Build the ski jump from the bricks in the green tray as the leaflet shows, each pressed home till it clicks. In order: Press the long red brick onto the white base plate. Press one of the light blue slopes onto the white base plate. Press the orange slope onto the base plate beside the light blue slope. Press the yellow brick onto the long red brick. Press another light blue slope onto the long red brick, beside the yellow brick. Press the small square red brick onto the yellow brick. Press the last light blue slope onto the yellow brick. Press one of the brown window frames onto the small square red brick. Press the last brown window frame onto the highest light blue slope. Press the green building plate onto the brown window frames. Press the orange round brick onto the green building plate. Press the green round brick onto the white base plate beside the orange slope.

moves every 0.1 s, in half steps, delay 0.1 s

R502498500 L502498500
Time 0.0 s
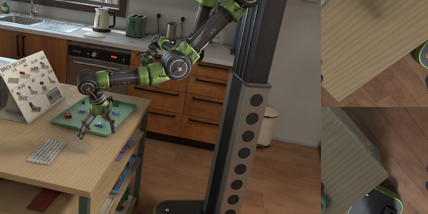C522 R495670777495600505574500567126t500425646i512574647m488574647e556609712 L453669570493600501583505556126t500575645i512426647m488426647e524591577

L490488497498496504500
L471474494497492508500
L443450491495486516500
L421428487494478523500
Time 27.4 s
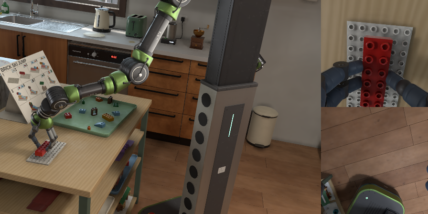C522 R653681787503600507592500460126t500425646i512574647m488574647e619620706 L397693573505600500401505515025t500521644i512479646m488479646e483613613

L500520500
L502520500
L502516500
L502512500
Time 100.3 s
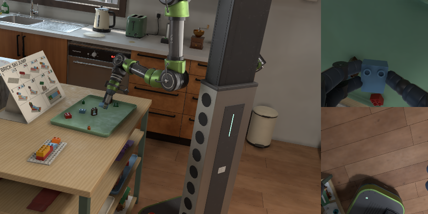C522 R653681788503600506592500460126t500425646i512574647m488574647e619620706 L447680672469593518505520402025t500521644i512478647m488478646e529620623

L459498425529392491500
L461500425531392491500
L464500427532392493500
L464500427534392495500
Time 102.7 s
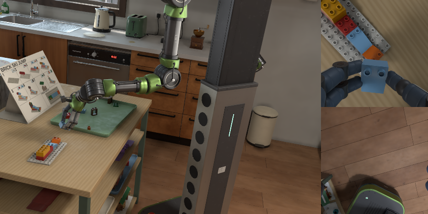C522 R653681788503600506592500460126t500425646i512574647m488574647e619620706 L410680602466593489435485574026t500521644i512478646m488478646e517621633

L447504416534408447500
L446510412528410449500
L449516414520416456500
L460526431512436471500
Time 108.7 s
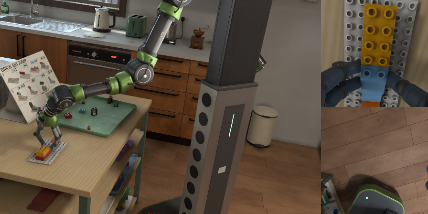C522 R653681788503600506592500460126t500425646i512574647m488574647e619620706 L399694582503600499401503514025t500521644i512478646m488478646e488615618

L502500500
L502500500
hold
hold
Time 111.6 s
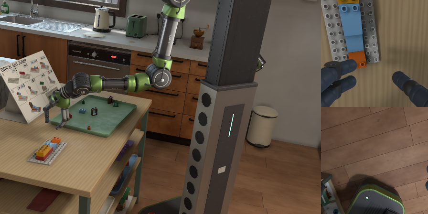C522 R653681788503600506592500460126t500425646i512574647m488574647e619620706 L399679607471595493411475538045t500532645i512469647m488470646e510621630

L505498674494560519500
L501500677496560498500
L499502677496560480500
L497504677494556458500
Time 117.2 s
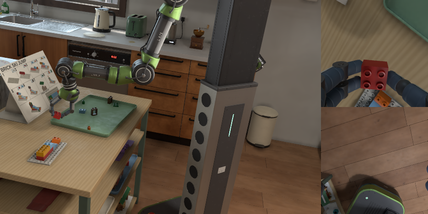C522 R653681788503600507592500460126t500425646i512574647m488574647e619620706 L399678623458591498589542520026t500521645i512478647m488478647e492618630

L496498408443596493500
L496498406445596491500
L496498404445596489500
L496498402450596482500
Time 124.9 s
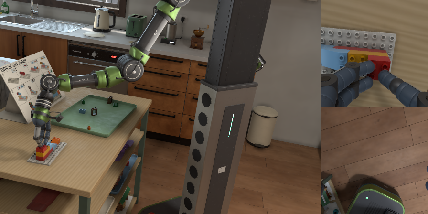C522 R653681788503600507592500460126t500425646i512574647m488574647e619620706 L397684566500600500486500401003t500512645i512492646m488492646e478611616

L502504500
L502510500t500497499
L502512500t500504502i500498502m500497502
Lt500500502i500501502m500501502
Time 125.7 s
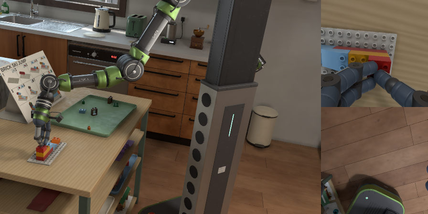C522 R653681788503600507592500460126t500425646i512574647m488574647e619620706 L397684566500600500486500401000t500508645i512496646m488496646e478611616

Lt500483491i500513494m500513494
L502500498t500481490i500514493m500515493
L501498490t500489494i500509496m500509496
L499496484t500497499i500503499m500503499
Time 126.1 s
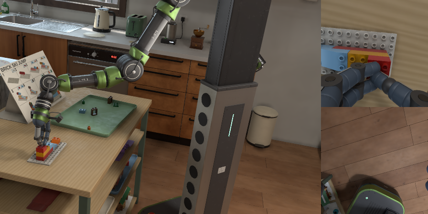C522 R653681788503600507592500460126t500425646i512574647m488574647e619620706 L397685566500600500486500401000t500503643i512498645m488498645e478611616

L499502486t500501501i500500501m500500501
L501508492t500501500i500499500m500499500
L504514496
L504518498t500499499i500502499m500501499
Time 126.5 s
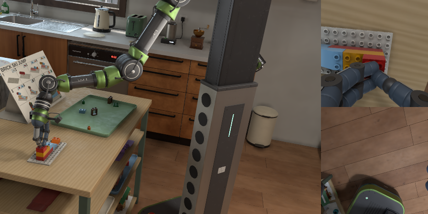C522 R653681788503600507592500460126t500425646i512574647m488574647e619620706 L397685565500600500486500401000t500504644i512497646m488497646e477610615

L504524500t500492496i500508496m500508496
L504526500t500486492i500514493m500514493
L504526502502498498500t500485492i500515493m500515493
L504520502
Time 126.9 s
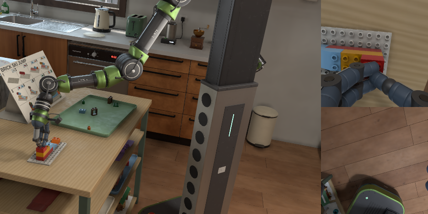C522 R653681788503600506592500460126t500425646i512574647m488574647e619620706 L397685564499600499486499401000t500502641i512497645m488498645e476610615

L504502500t500486493m500514493
L502488500
L502486498t500486493m500512494
Lt500490495i500509495m500509495
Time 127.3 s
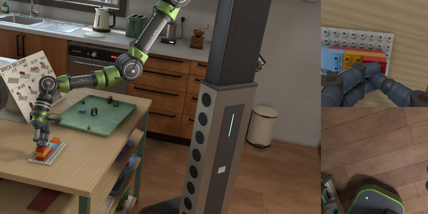C522 R653681788503600507592500460126t500425646i512574647m488574647e619620706 L397685565500600500487500401000t500501642i512499645m488499645e477610615

Lt500489495i500510495m500510495
Lt500488494i500511494m500511494
Lt500487493i500512494
L502498500m500512494
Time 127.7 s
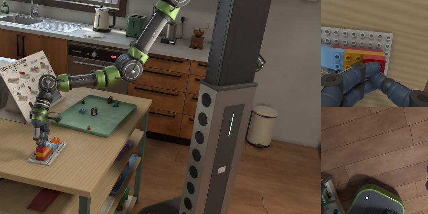C522 R653681788503600507592500460126t500425646i512574647m488574647e619620706 L397684565500600500487500401000t500501642i512499645m488499645e477610615

L502492500t500486492i500513493m500513493
L502470500t500489494i500511495m500510495
L503450514498504502500t500493496i500507496m500507496
L510438549495510510500t500503499i500497499m500497499
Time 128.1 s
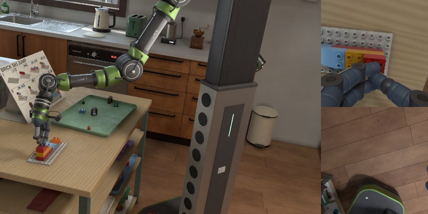C522 R653681787503600507592500460126t500425646i512574647m488574647e619620706 L397682565500600500487500401000t500501642i512499645m488499645e477611616

L518444593488520523500t500519502i500482501m500482501
L527460634480530544500t500524503i500475502m500475502
L534476660475538556500t500524503i500477502m500477502
L537486672477546556500
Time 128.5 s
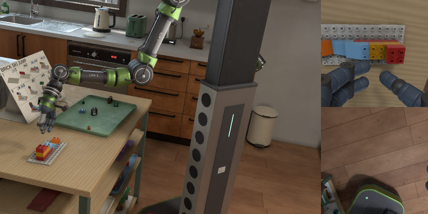C522 R653681787503600507592500460126t500425646i512574647m488574647e619620706 L399674579486599493477490403021t500519645i512482647m488482647e489617623

L535492676482552546500
L531496676488558529500t500502500i500498500m500498500
L529500674491562515500
L527500674492564505500t500499501i500501500m500501500
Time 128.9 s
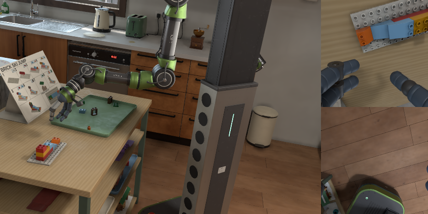C522 R653681788503600506592500460126t500425646i512574647m488574647e619620706 L403672606461592490456472415039t500529645i512472647m488472647e516621633

L527500674494566501500
L527500674494566499500
L527502674494566499500
L527502674494566501500
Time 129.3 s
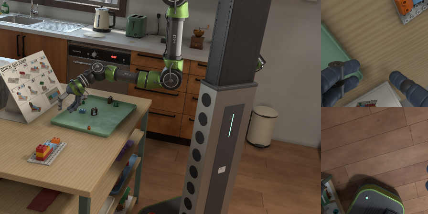C522 R653681788503600506592500460126t500425646i512574647m488574647e619620706 L407672633459591500430468436038t500528646i512473647m488473647e526621632

L527502674494564497500
L525502675493562489500
L523506675490560475500
L521512673484554457500
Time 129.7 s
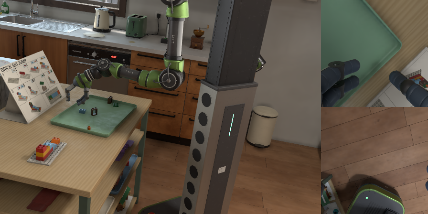C522 R653681788503600506592500460126t500425646i512574647m488574647e619620706 L410672661464593508412469465037t500528646i512473647m488473647e527621629

L518522665477548446500
L516534645477540448500
L514544617480532458500
L511550577488522473500
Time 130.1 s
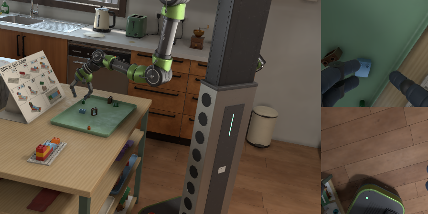C522 R653681788503600506592500460126t500425646i512574647m488574647e619620706 L413677686490599504401491491037t500528646i512473647m488473647e511621637

L508546545495514484500
L506532520
hold
hold
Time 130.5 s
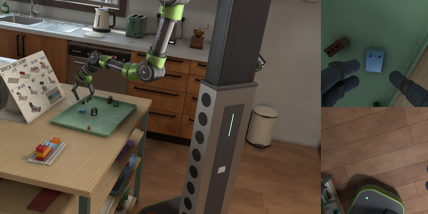C522 R653681788503600507592500460126t500425646i512574647m488574647e619620706 L415684694500600500400500498037t500528646i512473647m488473647e502619643

hold
hold
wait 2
L498498496
L497498494
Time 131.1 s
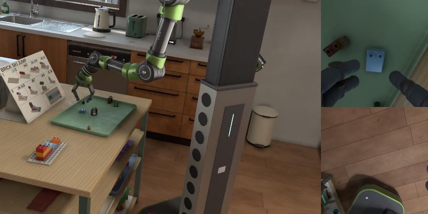C522 R653681788503600506592500460126t500425646i512574647m488574647e619620706 L415684694500600500400500499037t500528646i512473647m488473647e502619644

hold
hold
hold
L500522500
L500546500498502500500
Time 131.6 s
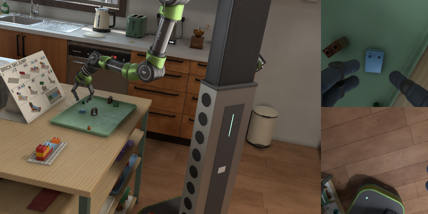C522 R653681788503600506592500460126t500425646i512574647m488574647e619620706 L414684694500600500400500499037t500528646i512473647m488473647e502619644

L502562500
L500564500
L500554498
L500542498
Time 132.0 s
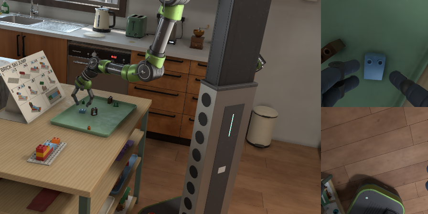C522 R653681788503600506592500460126t500425646i512574647m488574647e619620706 L414692694500600499400500499037t500528646i512473647m488473647e501619645

L502530498
L502520498
hold
hold
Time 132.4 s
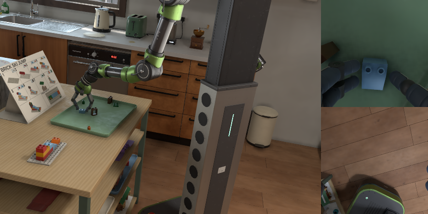C522 R653681788503600506592500460126t500425646i512574647m488574647e619620706 L414698694500600499400500500037t500528646i512473647m488473647e499619646

hold
L500500498t500495500i500505500m500505500
Lt500494500i500506500m500506500
Lt500494500i500506500m500506500
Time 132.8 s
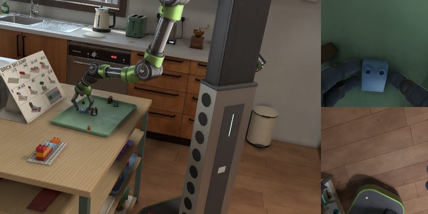C522 R653681788503600506592500460126t500425646i512574647m488574647e619620706 L414698694500600499400500500033t500526646i512475647m488475647e499619646

Lt500494500i500506500m500506500
Lt500494498i500504499m500504499
Lt500485494i500511496m500511496
Lt500477489i500517493m500517493
Lt500477489i500519492m500519492
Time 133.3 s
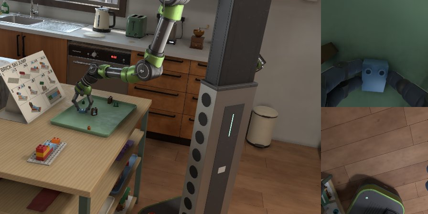C522 R653681788503600506592500460126t500425646i512574647m488574647e619620706 L414698694500600499400500500026t500522645i512478647m488478647e499619646

Lt500477490i500520492m500520492
Lt500478491i500521492
hold
hold
L500474498500496500500
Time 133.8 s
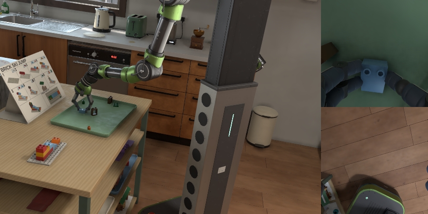C522 R653681788503600506592500460126t500425646i512574647m488574647e619620706 L414698694500600499400500500025t500520644i512478647m488478647e499619646

L499450494502488502500
L495420484507462507500
L489406471513434515500
L482406455522412524500
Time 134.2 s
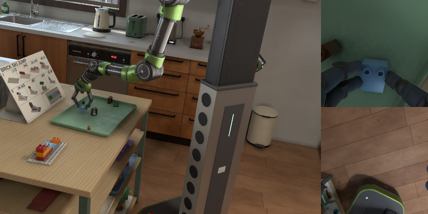C522 R653681788503600506592500460126t500425646i512574647m488574647e619620706 L414693693499600500400499493025t500520644i512478647m488478647e501619645

L477418442529402530500
L474438430533398531500
L469454424535396529500
L469468422536394525500
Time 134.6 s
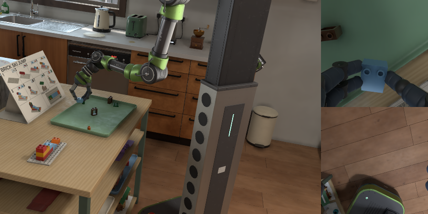C522 R653681788503600506592500460126t500425646i512574647m488574647e619620706 L410678684480597511421490440025t500520644i512478647m488478647e507620640

L469478422538394519500
L471486422539394511500
L471490422538394503500
L471494424538392497500
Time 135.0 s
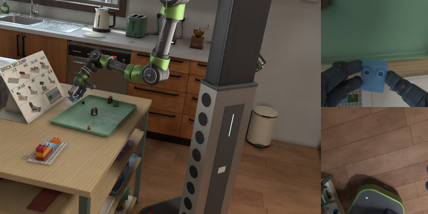C522 R653681788503600506592500460126t500425646i512574647m488574647e619620706 L406675674464592514460498408025t500520644i512478647m488478647e507620639

L473498424537392491500
L476498426539392491500
L478500426539394489500
L480498427539394491500
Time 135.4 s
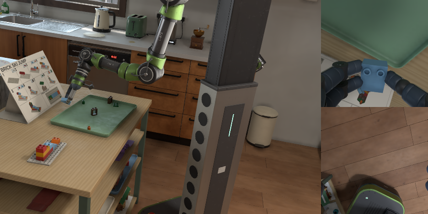C522 R653681788503600506592500460126t500425646i512574647m488574647e619620706 L401674661459591510525522406025t500520644i512478647m488478647e499619640

L482498429539394491500
L484498429539394491500t500479492
L484498429542394492500
L486500429542394494500
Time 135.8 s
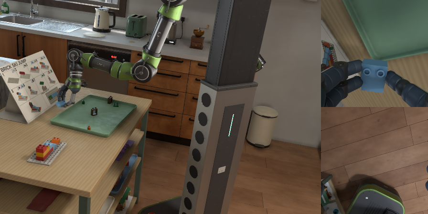C522 R653681788503600507592500460126t500425646i512574647m488574647e619620706 L398674651458591507567536435025t500520644i512478647m488478647e494618638

L486498431542394494500
L488498431542394494500
L490498429542394496500
L492500428542394498500
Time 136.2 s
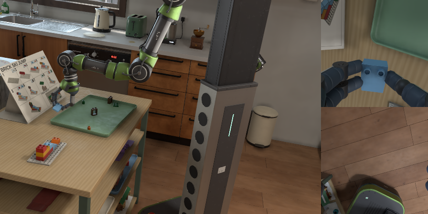C522 R653681788503600507592500460126t500425646i512574647m488574647e619620706 L396674640458591503590542492025t500521645i512478647m488478647e490617634

L492498428542394498500
L494498428542394500500
L494498428542392500500
L496500428542392502500
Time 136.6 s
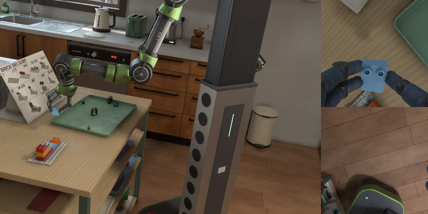C522 R653681788503600507592500460126t500425646i512574647m488574647e619620706 L395674629458591499578537551025t500521645i512478647m488478647e490617630

L496500426542394502500
L498498424543394504500
L500498424541394505500
L501498422540392503500
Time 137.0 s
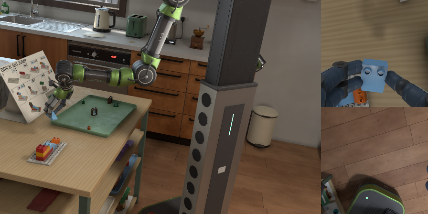C522 R653681788503600507592500460126t500425646i512574647m488574647e619620706 L394674618458591495534520592025t500521645i512478647m488478647e494618626

L501498420540392501500
L503498417538394493500
L503500417537394485500
L503500415534396475500
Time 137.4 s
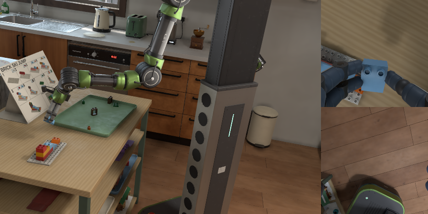C522 R653681788503600507592500460126t500425646i512574647m488574647e619620706 L394674605462592491476499597025t500521645i512478647m488478647e499619625

L505502413531396469500
L506502409527396464500
L508506405523396460500
L510510401519400462500
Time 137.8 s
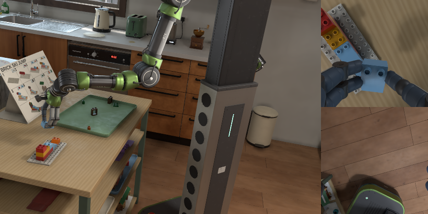C522 R653681788503600507592500460126t500425646i512574647m488574647e619620706 L395675592482598492427492568025t500521645i512478647m488478647e495618622

L514518402513406467500
L513528423508430479500
L510534447503454488500
L508528471
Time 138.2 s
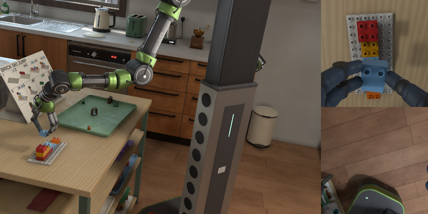C522 R653681787503600507592500460126t500425646i512574647m488574647e619620706 L398678576504600499402504520025t500521645i512478647m488478647e487614615

hold
L504506496498496500500
hold
hold
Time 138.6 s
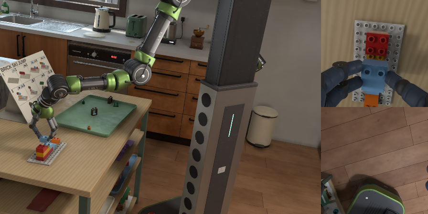C522 R653681788503600507592500460126t500425646i512574647m488574647e619620706 L398681573506600499401506513025t500521645i512478647m488478647e486614615

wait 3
L502498500
L502498502
hold
hold
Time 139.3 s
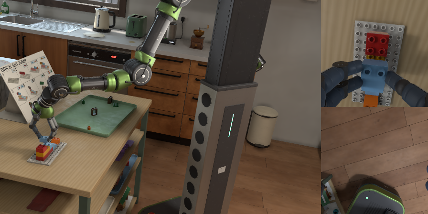C522 R653681788503600507592500460126t500425646i512574647m488574647e619620706 L398681574506600498401506513025t500521645i512478647m488478647e487614615

hold
Lt500480492i500522491m500521492
hold
hold
L502514498502500500500
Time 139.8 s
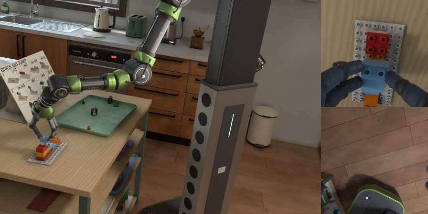C522 R653681788503600507592500460126t500425646i512574647m488574647e619620706 L398681574506600498401506513025t500521645i512479646m488479646e487614615

L502528496504500500500
L501534494
L501530494
L501520494
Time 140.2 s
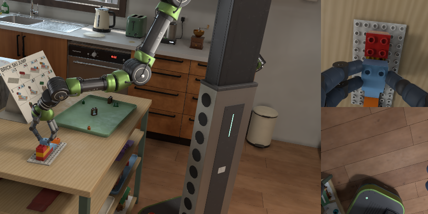C522 R653681788503600507592500460126t500425646i512574647m488574647e619620706 L398685574506600500401506513025t500521645i512479646m488479646e486614614

L502512496
L502506498
L502504500
hold
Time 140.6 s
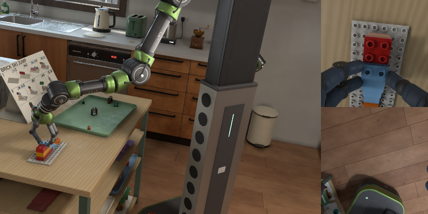C522 R653681788503600507592500460126t500425646i512574647m488574647e619620706 L398688573506600500401506513025t500521645i512479646m488479646e485613614

hold
hold
L502506500
L502510500
L502516500
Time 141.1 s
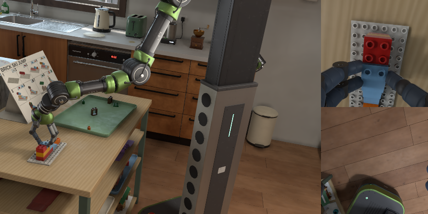C522 R653681788503600507592500460126t500425646i512574647m488574647e619620706 L398688573506600500401506513025t500521645i512479646m488479646e485613614

L502520500
L502524500
L502528500
hold
